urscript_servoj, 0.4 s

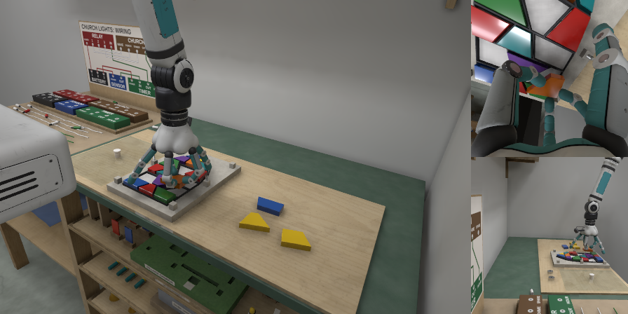R joints -4 34 127 0 19 121, 455 28 67, 0 0 -100, -46 -89 0, 32, tips 0 -23 133, 96 -31 141, 15 19 133, -14 20 132, -101 -33 139. Torso joints 812. Base. Camera 20 -423 438, 75 49 -44, 57 -82 5
servoj([-0.0676, 0.5947, 2.2232, 0.0056, 0.3246, 2.1079])
rq_move(203)
set_thumb([0.000, -0.023, 0.133])
set_index([0.096, -0.031, 0.141])
set_middle([0.015, 0.019, 0.133])
set_ring([-0.014, 0.020, 0.132])
set_little([-0.101, -0.033, 0.139])
set_torso([0.812])
set_base([0.000, 0.000, 0.0000])

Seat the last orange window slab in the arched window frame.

servoj([-0.0772, 0.6155, 2.2241, -0.0007, 0.3015, 2.1271])
rq_move(227)
set_thumb([0.000, -0.021, 0.132])
set_index([0.100, -0.032, 0.139])
set_middle([0.012, 0.017, 0.131])
set_ring([-0.013, 0.019, 0.132])
set_little([-0.099, -0.032, 0.139])
set_base([0.000, 0.000, 0.0002])
